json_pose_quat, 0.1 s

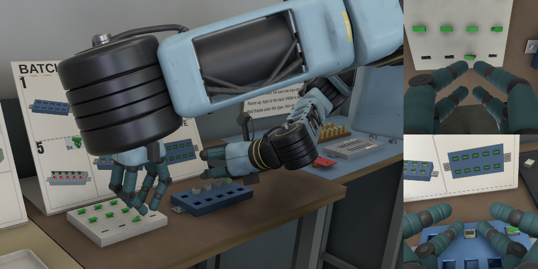R 413 -70 68, 86 -22 -46, -31 -94 -14, 37, tips 19 -26 111, 19 27 111, -19 17 131, -19 -17 131. L 426 153 62, -3 -11 -99, -29 -95 11, 5, tips 19 11 131, 19 -11 132, -19 -11 131, -19 10 131. Base. Camera 2 727 394, 46 -84 -27, -86 -50 8
{"right": {"position": [0.413, -0.070, 0.068], "rotation": [0.022, 0.836, -0.171, 0.521], "gripper": 0.037, "thumb": [0.019, -0.026, 0.111], "index": [0.019, 0.027, 0.111], "middle": [-0.019, 0.017, 0.131], "ring": [-0.019, -0.017, 0.131]}, "left": {"position": [0.426, 0.153, 0.062], "rotation": [0.056, 0.988, -0.145, -0.008], "gripper": 0.005, "thumb": [0.019, 0.011, 0.131], "index": [0.019, -0.011, 0.132], "middle": [-0.019, -0.011, 0.131], "ring": [-0.019, 0.010, 0.131]}, "base": [0.000, 0.000, 0.000]}

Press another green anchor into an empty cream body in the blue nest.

{"right": {"position": [0.415, -0.129, 0.073], "rotation": [-0.065, 0.878, -0.291, 0.375], "gripper": 0.036, "index": [0.019, 0.026, 0.110], "ring": [-0.019, -0.016, 0.131]}, "left": {"position": [0.427, 0.161, 0.061], "rotation": [0.141, 0.979, -0.143, -0.022], "gripper": 0.006, "thumb": [0.019, 0.010, 0.131]}}
